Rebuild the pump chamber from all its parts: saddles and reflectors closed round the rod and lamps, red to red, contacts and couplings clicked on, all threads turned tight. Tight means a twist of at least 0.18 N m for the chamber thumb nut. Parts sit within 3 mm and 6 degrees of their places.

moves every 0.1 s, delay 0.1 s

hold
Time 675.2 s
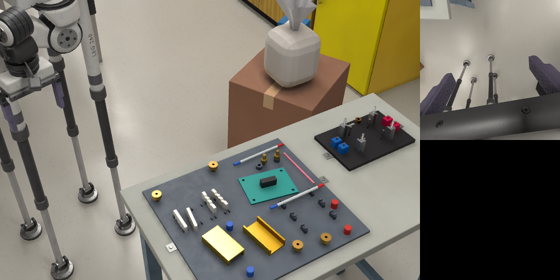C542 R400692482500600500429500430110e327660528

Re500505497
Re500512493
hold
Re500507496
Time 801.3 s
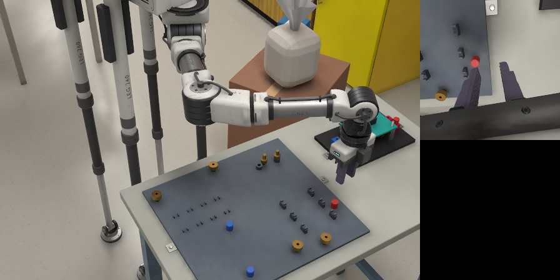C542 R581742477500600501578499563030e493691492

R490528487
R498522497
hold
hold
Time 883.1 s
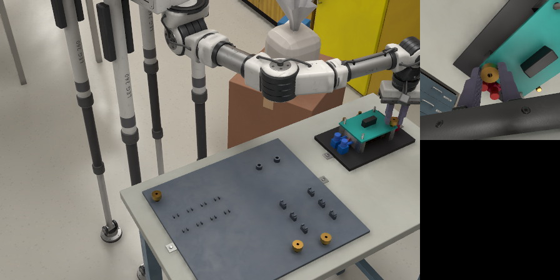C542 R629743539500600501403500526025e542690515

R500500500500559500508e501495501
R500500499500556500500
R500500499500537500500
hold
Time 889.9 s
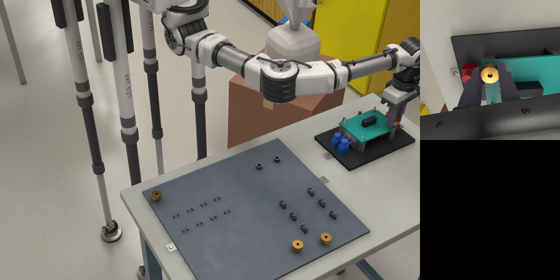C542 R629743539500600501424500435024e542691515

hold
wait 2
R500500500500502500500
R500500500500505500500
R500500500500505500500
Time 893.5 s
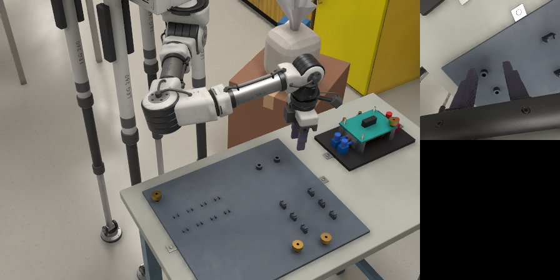C542 R553740511500600500527500404038e463697493

R453503483500481501500
R453503484500481501500
R454504484500481501500
R454504483500481500500e449481524
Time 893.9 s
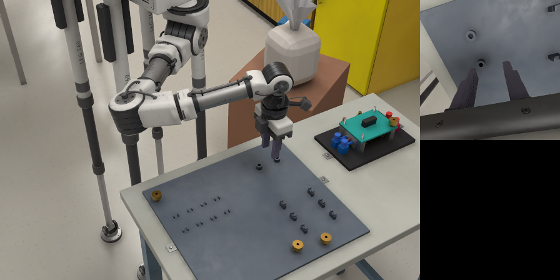C542 R534741504500600500552500415038e443702500

R453503483500481500500
R452502483500481501500
R454503484500481501500e462505528
R454504483500481501500
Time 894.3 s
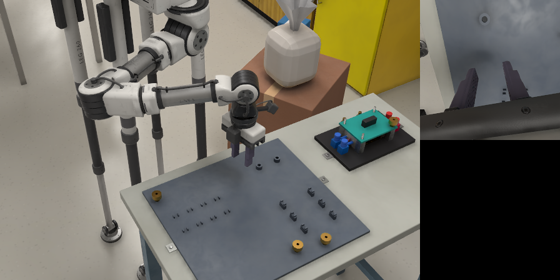C542 R515742498500600500573500432038e425698511

R453503483500481500500e464488533
R453503483500481500500e467490533
R453503483500481500500e471496533
R454504484500481500500e476506531
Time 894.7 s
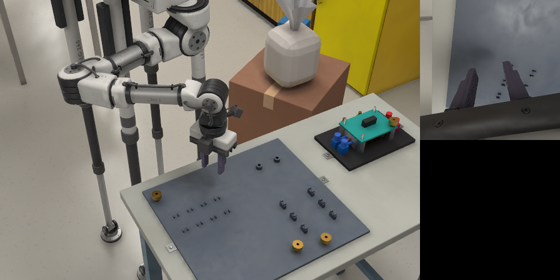C542 R496744491500600500588500453038e411697525

R454502483500481500500
R453503484500481501500
R453504483500481501500
R456505484500481500500
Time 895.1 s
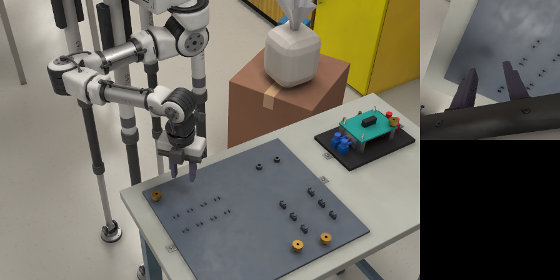C542 R477745484500600500598500478038e403699536

R466510488500483500500e490506519
R478515492500486501500e495505510
R490512496500492501500e498502504
R497506499
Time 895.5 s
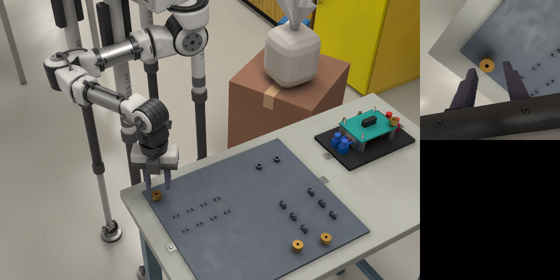C542 R464750479500600500600500500038e400702542

hold
hold
R501506500
R501512499500501500500
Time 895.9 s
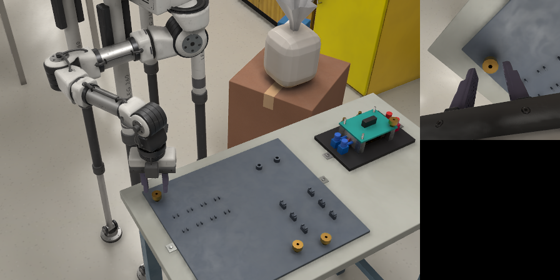C542 R464750479500600500600500501038e400702542

R500515500
R500513500
R500509500
hold
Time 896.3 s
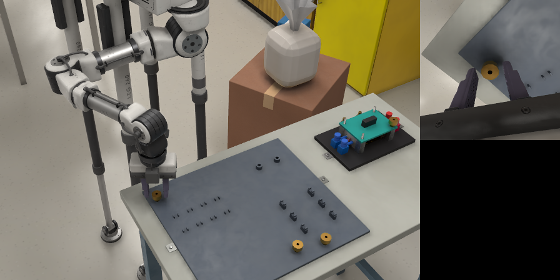C542 R464756479500600500600500500038e400705542

hold
R500499500500501500462
hold
hold
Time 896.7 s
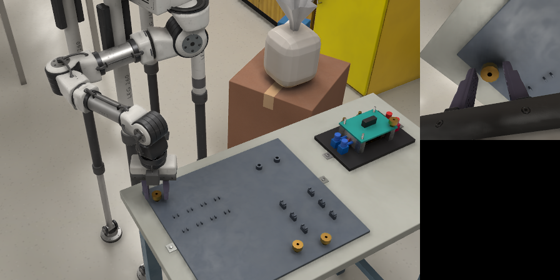C542 R464756479500600500600500499038e400705542

hold
hold
hold
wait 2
R502487501500498500500
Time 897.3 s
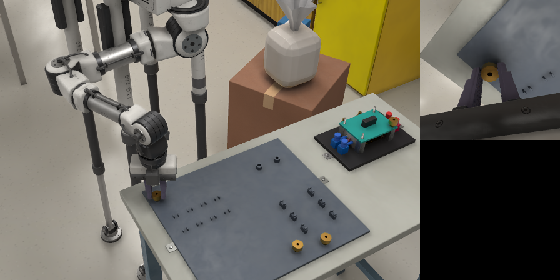C542 R464756479500600500600500499024e400705542

R507476504500495500500
R522476510499489500500e504487490
R537484517500484500500e507490484
R546491521500482500500e513494477
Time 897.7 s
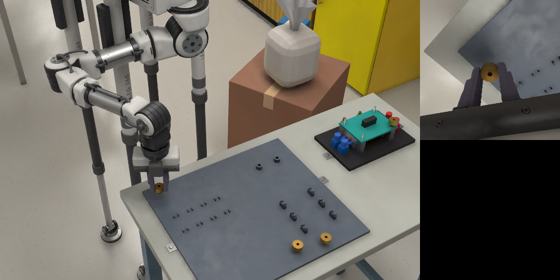C542 R470749482500600499600500510024e402701538

R548493522500481500500e517495473
R548495523501481499500e518496472
R548494523501481499500
R548494523500481499500
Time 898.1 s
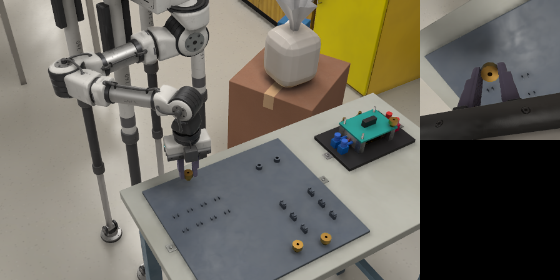C542 R489746491500600500593500536024e409698527

R549494523500481500500
R549494523500482500500e532493465
R548494522500482500500
R548494522500481499500
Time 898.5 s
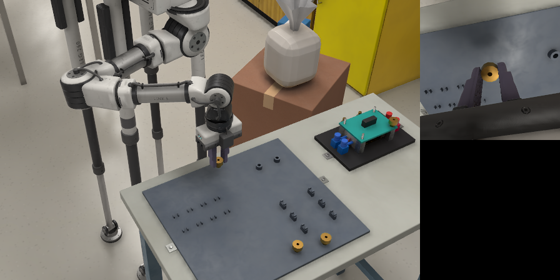C542 R509743500500600500581500559024e423696513

R548494523501481499500
R548495523500481500500e548492470
R548495522500481500500e549490473
R548494522500481500500
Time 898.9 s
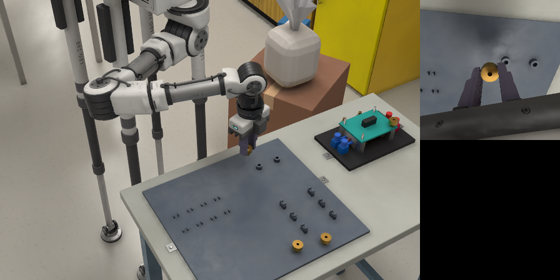C542 R528741510500600500562500579024e442693500

R547494522500481499500
R548493522500482499500
R548494523500482500500e556495486
R548494523500481500500e556492490
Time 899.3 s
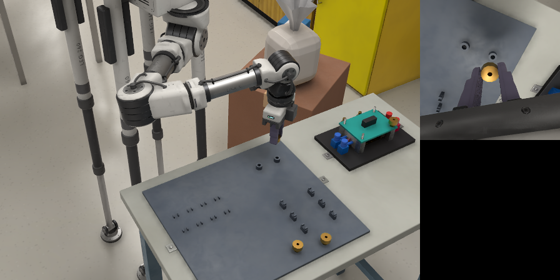C542 R548738519500600500539500592024e465692493

R547495523500481500500e557491495
R547495523500481499500e556495499
R548494522500481499500e555497502
R548494522500481499500e555496506
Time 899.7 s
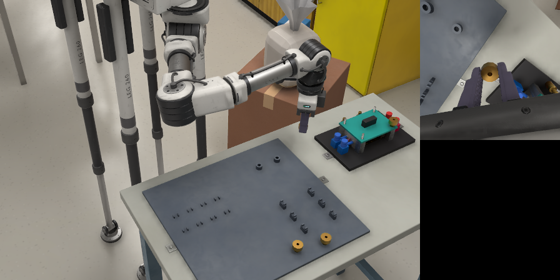C542 R567736528500600500513500599024e489689492

R548494522500482500500e554496509
R547494523500482500500e552496512
R545496522500482500500e548497514
R536502517500483499500e536501512
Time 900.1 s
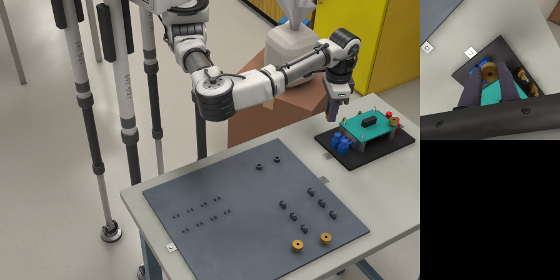C542 R587734537499600500487499599024e510687497

R524509511500486499500e522504508
R511509505500492499500e511506504
Re503503501
hold
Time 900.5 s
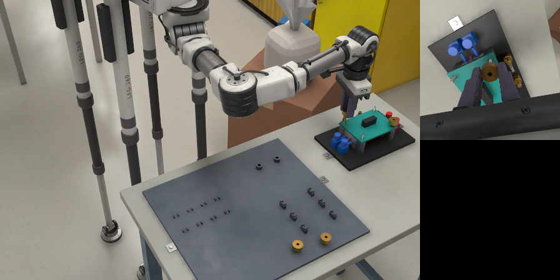C542 R596736541500600500471500596024e517689499

hold
hold
R500500500
R500502500
R500504500
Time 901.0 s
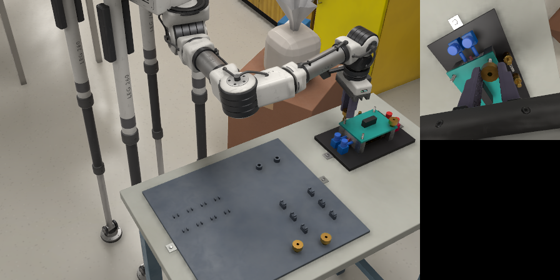C542 R595737541500600500471500596024e517689499

R500505500
R500505500
R500505500
R500505500
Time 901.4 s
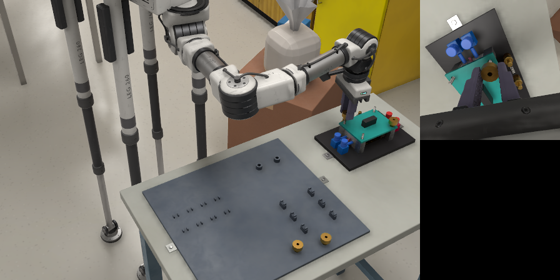C542 R595739541500600500471500596024e516690499

R500505500
R500505500
R500505500
R500505500
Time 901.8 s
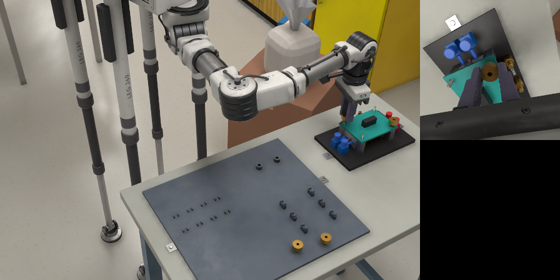C542 R595741541500600500471500596024e516692499

hold
R500501500500500501500
hold
hold
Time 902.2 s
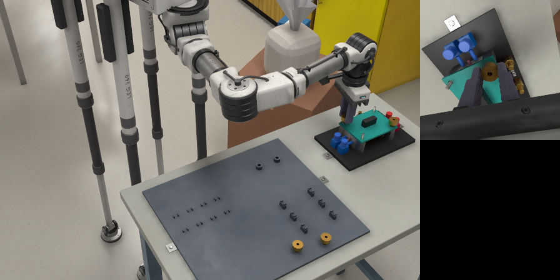C542 R595741541500600500471500596023e517692499

R500501500500523500506e500498500
R500501500500546500500e499494500
R500501500501558500500
R500501500500558500500e499495500
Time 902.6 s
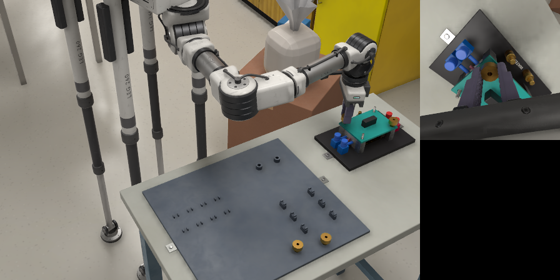C542 R595741541500600500521500598023e516690499

R500501500500558500500
R500501500500559500500e499494500
R500501500500559500500
R500501500500559500500e499494500
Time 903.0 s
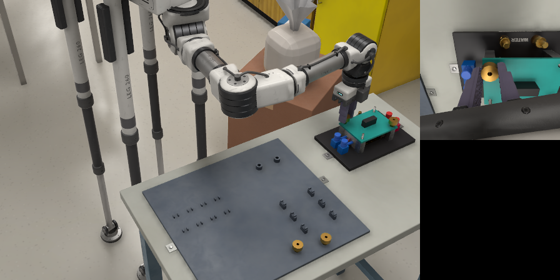C542 R595741541500600500586500551024e516688499

R500501500500558500500
R500501500500559500500e499495500
R501501501500559500500e500492501
R501501501500559500500
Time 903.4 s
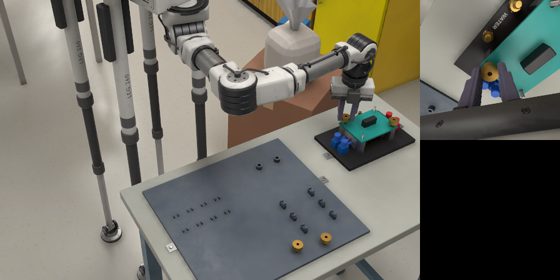C542 R595742541500600500596500471024e516686499

R501501500500558500500e500493501
R501501500500558500500
R501501500500559499500e499491501
R501501500500559500500
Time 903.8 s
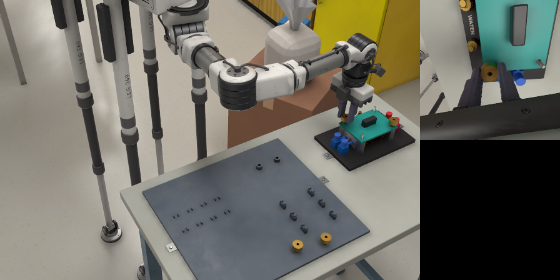C542 R595742541500600501544501410024e516683499

R501501500499559500500
R501501500499559500500e501491502
R501501500500559500500
R501501500500559500500e500490502
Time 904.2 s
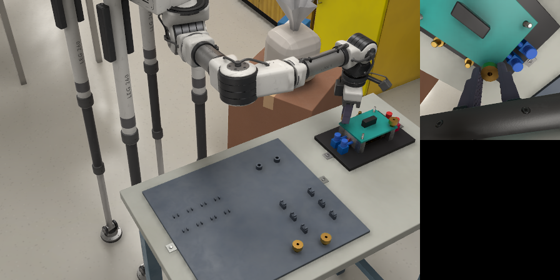C542 R595742541499600501464500407024e516680500

R501501499499559500500
R501501499499558500500e500488503
R501501499499558500500
R501501499499559500500e500487503
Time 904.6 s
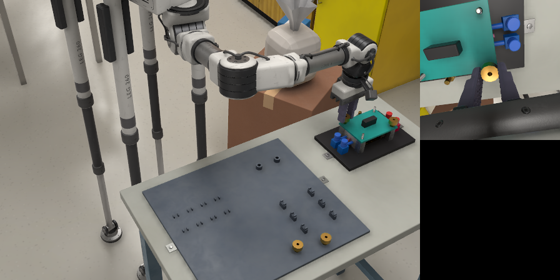C542 R595742542499600501407500463024e516676501

R501501499499559500500
R501501499499559500510e500486504
R501501499499559500500
R501501499499555500500e501486505
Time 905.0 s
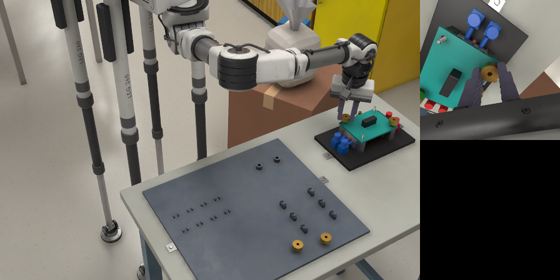C542 R595742542499600501410499544024e515671502

R500501499500536500500
hold
hold
hold
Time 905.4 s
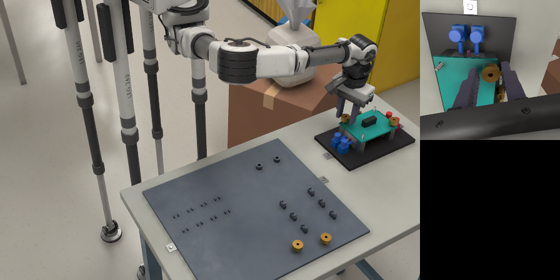C542 R595742541499600501428499569034e515669503

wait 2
R500500500500477500500
R500500500500454500500e500509497
R500500500500442500500
R500500500499442500500e501511497
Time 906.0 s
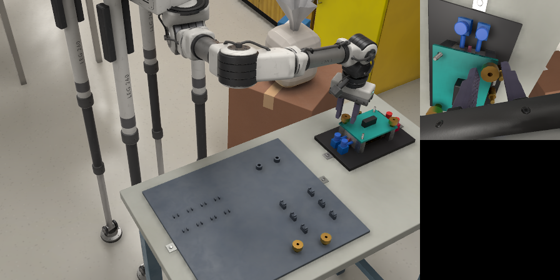C542 R595742541499600501406499535034e515672502

R500500500500441500500
R500500500500441500500e501510498
R500500500500441500500
R500500500500441500500e500509498
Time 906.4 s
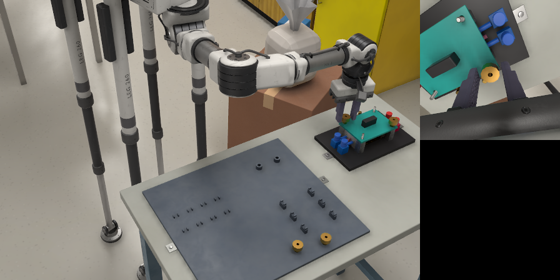C542 R595742541500600500411500455034e515677500

R500501500500441500500
R500500500500441500500e501507499
R500500500500441500500
R500500500500441500500
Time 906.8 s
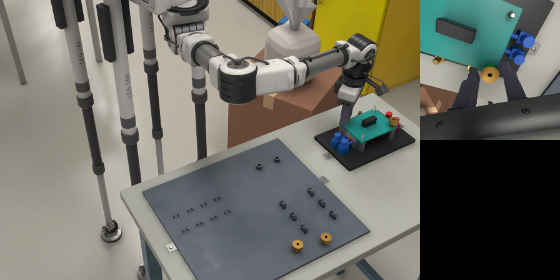C542 R595742541500600500473500404034e515681500

R500501500500441500500e501509499
R500500500500441500500
R500500500499441500500e502506500
R500500500499441500500
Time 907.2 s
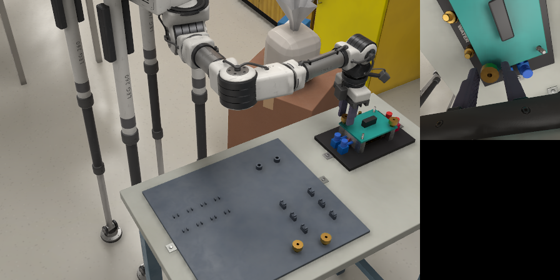C542 R595742541500600501553501415034e516685499

R500500500500441500500e501504500
R500500500500441500500
R500500500500441500500
R500500500500441500500e501505500
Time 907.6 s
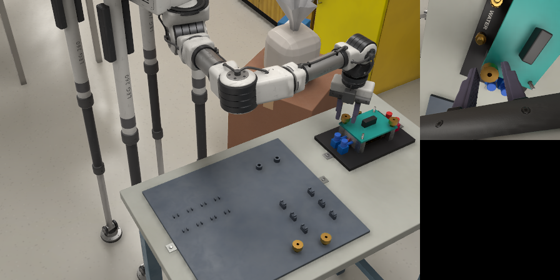C542 R595742541500600500598500482034e516688499

R501500500500441500500
R500500500500441500500e501504500
R500500501500441500500
R500500500500441500500e501504500
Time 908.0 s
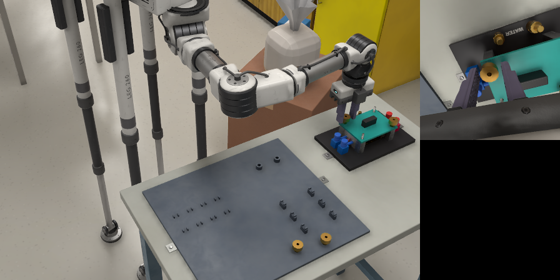C542 R595742541500600501580500560034e516690499

R500501500500441500500
R500501500500442500486e500502500
R500500500500441500500
R500499500500445500500
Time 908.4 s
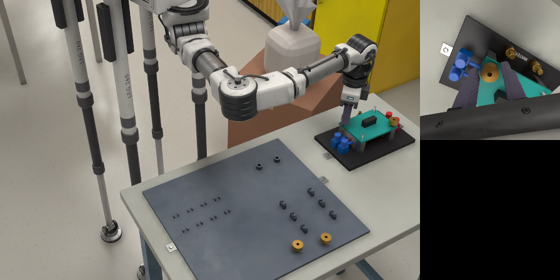C542 R595742541500600501510499599034e516691499

R500500500500464500500
R500500500
Re500498500
R500500500500500500500
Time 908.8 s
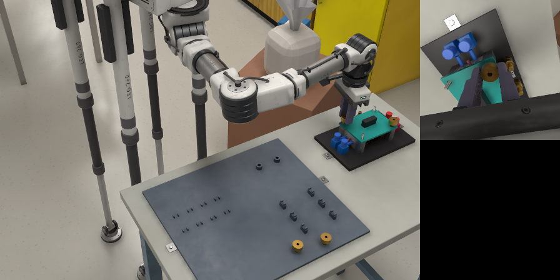C542 R595742541500600501468499595024e517693499

hold
hold
R500500500500523500492e500498500
R500500500500546500500e499494500
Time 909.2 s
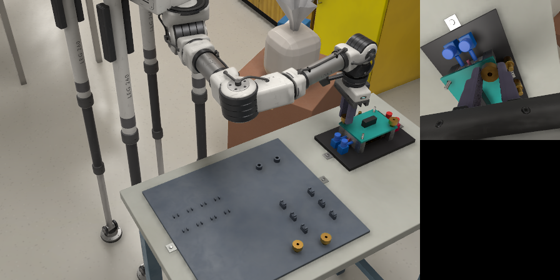C542 R595742541500600501470499595024e517692499

R500500500500558500500
R500500500500559500500e499495500
R500500500500559500500
R500500500500559500500e499494500
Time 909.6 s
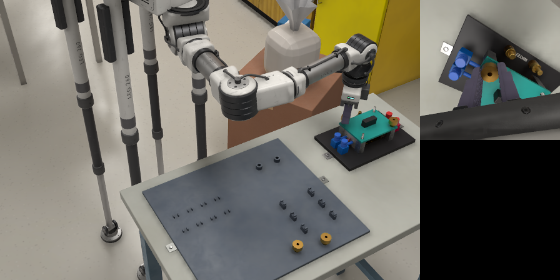C542 R595742541500600501547499588023e516690499

R500500500500559500500
R500500500500559500500e499495500
R500500500500559500500
R500500500500559500500e500492501
